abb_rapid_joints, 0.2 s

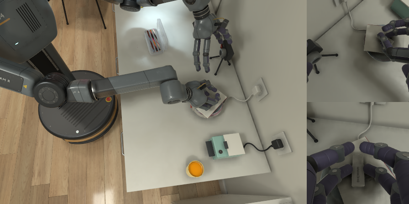R joints 60 -18 -55 42 48 -41 78, 826 338 859, 45 67 -59, 84 -55 0, 7, tips 22 -14 174, 22 12 174, -22 18 176, -22 -19 176. L joints 32 45 2 93 -135 91 -90, 738 434 989, 57 0 -82, -1 -100 0, 151, tips 22 92 173, 22 -92 173, -22 -92 173, -22 92 173. Torso joints 562. Camera 849 -149 1664, -24 33 -91, 79 61 1
T_ROB_R: MoveAbsJ [59.9,-17.7,-54.6,42.3,48.2,-40.6,77.6], vmax, fine, tool0;
T_ROB_R: g_MoveTo 7.2;
T_ROB_R: Set_thumb [22.1,-14.1,174.5];
T_ROB_R: Set_index [22.1,12.3,173.9];
T_ROB_R: Set_middle [-22.1,18.2,175.9];
T_ROB_R: Set_ring [-22.1,-18.8,175.9];
T_ROB_L: MoveAbsJ [32.4,44.7,2.2,92.6,-135.0,91.1,-90.0], vmax, fine, tool0;
T_ROB_L: g_MoveTo 151.3;
T_ROB_L: Set_thumb [22.1,92.4,173.3];
T_ROB_L: Set_index [22.1,-92.5,173.4];
T_ROB_L: Set_middle [-22.1,-92.2,172.9];
T_ROB_L: Set_ring [-22.1,92.4,172.8];
Set_torso [562.1];

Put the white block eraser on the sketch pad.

T_ROB_R: g_MoveTo 0.0;
T_ROB_R: Set_thumb [22.1,-5.5,170.6];
T_ROB_R: Set_index [22.1,0.9,168.5];
T_ROB_R: Set_middle [-22.1,-0.5,167.9];
T_ROB_R: Set_ring [-22.1,0.1,167.9];
T_ROB_L: Set_thumb [22.1,92.6,173.9];
T_ROB_L: Set_index [22.1,-92.9,173.5];
T_ROB_L: Set_middle [-22.1,-92.3,172.8];
T_ROB_L: Set_ring [-22.1,93.1,172.6];
